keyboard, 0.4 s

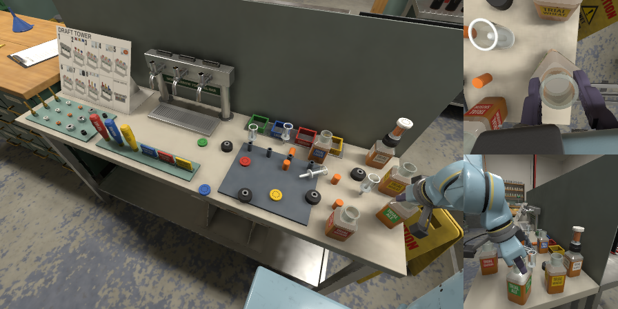R 466 538 295, 8 93 36, 97 0 -22, 37. Base. Camera 1472, 0 77 64, 100 0 0

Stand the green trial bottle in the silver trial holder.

> d1 s1 x12
